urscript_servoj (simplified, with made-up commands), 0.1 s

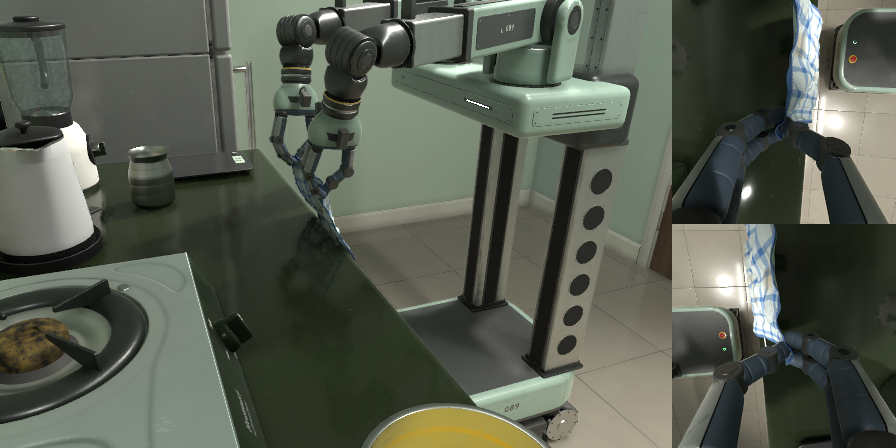R joints -28 88 136 8 -78 26, 563 142 122, 9 20 -97, 100 1 10, 0, tips 0 -2 142, 12 7 145, -12 8 145. L joints 23 87 113 16 -88 -25, 563 317 120, 9 -25 -96, -100 0 -10, 0, tips 0 2 145, 12 -5 147, -12 -6 145. Torso joints 692. Camera 861 1181 462, -32 -86 -41, -94 35 0
right: servoj([-0.4902, 1.5333, 0.136, 0.1406, -1.3535, 0.4547])
right: rq_move(255)
right: set_thumb([0.000, -0.002, 0.142])
right: set_index([0.012, 0.007, 0.145])
right: set_middle([-0.012, 0.008, 0.145])
left: servoj([0.4020, 1.5236, 0.113, 0.2724, -1.5370, -0.4292])
left: rq_move(255)
left: set_thumb([0.000, 0.002, 0.145])
left: set_index([0.012, -0.005, 0.147])
left: set_middle([-0.012, -0.006, 0.145])
set_torso([0.692])

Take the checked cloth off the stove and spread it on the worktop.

right: servoj([-0.4603, 1.4985, 0.182, 0.1336, -1.3477, 0.4282])
right: set_thumb([0.000, 0.006, 0.138])
right: set_index([0.012, 0.000, 0.142])
right: set_middle([-0.012, 0.000, 0.142])
left: servoj([0.3619, 1.4887, 0.158, 0.2469, -1.5024, -0.3953])
left: set_thumb([0.000, -0.012, 0.137])
left: set_index([0.012, 0.008, 0.141])
left: set_middle([-0.012, 0.004, 0.141])
